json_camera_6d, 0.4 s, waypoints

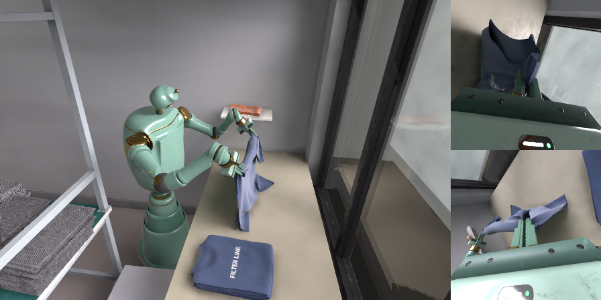R 68 106 1256, 48 45 75, -29 89 -35, 3. L 197 -95 1804, 68 67 28, 72 -56 -41, 5. Base. Camera 1877, 1 -88 -47
{"right": {"position": [0.068, 0.106, 1.256], "rotation": [0.830, 0.047, -0.556, -0.287, 0.891, -0.353], "gripper": 0.003}, "left": {"position": [0.197, -0.095, 1.804], "rotation": [0.115, -0.483, 0.868, 0.721, -0.560, -0.408], "gripper": 0.005}, "base": [0.000, 0.000, 0.000]}

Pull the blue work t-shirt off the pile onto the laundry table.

{"right": {"position": [0.157, 0.016, 1.203], "rotation": [0.500, 0.065, -0.864, -0.343, 0.930, -0.129], "gripper": 0.002}, "left": {"position": [0.303, -0.186, 1.744], "rotation": [0.096, -0.490, 0.867, 0.595, -0.670, -0.444], "gripper": 0.005}, "base": [0.000, 0.000, 0.001]}
